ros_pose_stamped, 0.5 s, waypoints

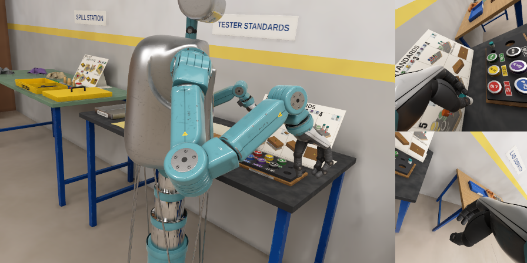R 363 -358 223, 0 0 -100, 98 20 0, 34, tips 15 23 125, 21 71 126, 4 72 125. L 392 312 122, -1 1 -100, -100 8 1, 8, tips 15 -33 124, 21 -53 125, 4 -59 126. Base. Camera 15 -1093 548, 6 95 -30, 100 -4 8
right_pose: {position: {x: 0.3630, y: -0.3575, z: 0.2231}, orientation: {x: 0.633, y: 0.774, z: 0.001, w: 0.001}}
right_gripper: {position: 0.0337}
right_thumb: {thumb_x: 0.0150, thumb_y: 0.0226, thumb_z: 0.1248}
right_index: {index_x: 0.0212, index_y: 0.0711, index_z: 0.1258}
right_middle: {middle_x: 0.0041, middle_y: 0.0716, middle_z: 0.1255}
left_pose: {position: {x: 0.3924, y: 0.3124, z: 0.1215}, orientation: {x: 0.678, y: -0.735, z: -0.006, w: 0.002}}
left_gripper: {position: 0.0078}
left_thumb: {thumb_x: 0.0154, thumb_y: -0.0330, thumb_z: 0.1238}
left_index: {index_x: 0.0212, index_y: -0.0527, index_z: 0.1248}
left_middle: {middle_x: 0.0040, middle_y: -0.0590, middle_z: 0.1256}
base: {forward: 0.0000, left: 0.0000, turn_left: 0.000}

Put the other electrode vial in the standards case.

right_pose: {position: {x: 0.3630, y: -0.3576, z: 0.2230}, orientation: {x: 0.633, y: 0.774, z: 0.002, w: 0.001}}
right_gripper: {position: 0.0340}
right_thumb: {thumb_x: 0.0151, thumb_y: 0.0224, thumb_z: 0.1248}
right_middle: {middle_x: 0.0041, middle_y: 0.0718, middle_z: 0.1255}
left_pose: {position: {x: 0.4966, y: 0.1457, z: 0.1172}, orientation: {x: 0.840, y: -0.543, z: -0.017, w: 0.001}}
left_gripper: {position: 0.0000}
left_thumb: {thumb_x: 0.0146, thumb_y: -0.0392, thumb_z: 0.1224}
left_index: {index_x: 0.0210, index_y: -0.0511, index_z: 0.1242}
left_middle: {middle_x: 0.0043, middle_y: -0.0532, middle_z: 0.1233}
base: {forward: 0.0000, left: -0.0002, turn_left: 0.000}
